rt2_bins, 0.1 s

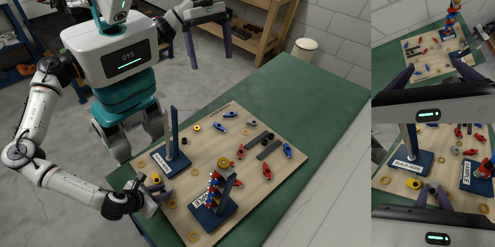R 525 -143 36, -7 67 -74, 100 10 0, 29. L 405 182 412, 44 -10 -89, -22 -98 0, 128. Base. Camera 832 -311 835, -49 43 -76, 66 76 1

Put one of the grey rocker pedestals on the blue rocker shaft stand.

0 128 129 140 128 128 128 217 128 128 128 128 128 128 0 128 128 128
